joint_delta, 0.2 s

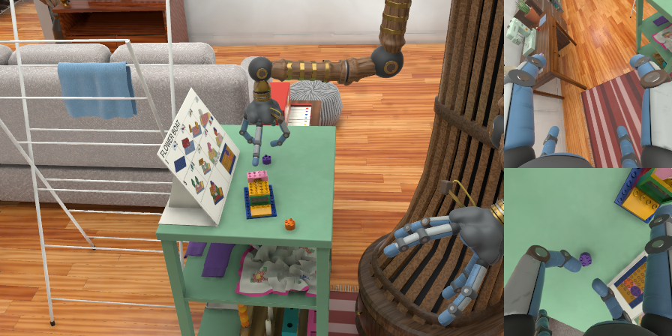R joints 12 -1 9 99 3 -97 19, 501 -399 833, 4 5 -100, 77 -64 -1, 34, tips 0 -29 161, 141 0 162, 0 25 159, -145 0 159. L joints 20 3 28 109 43 -90 36, 589 491 1042, 71 -27 -65, -29 -95 8, 195, tips 0 110 179, 110 0 179, 0 -110 179, -110 0 179. Torso joints 566. Base. Camera 1195 1073 1869, -33 -75 -57, -90 44 -7

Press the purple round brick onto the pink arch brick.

R500498500483491522511501t500500501i502500498m500502502r499500499 B500500500
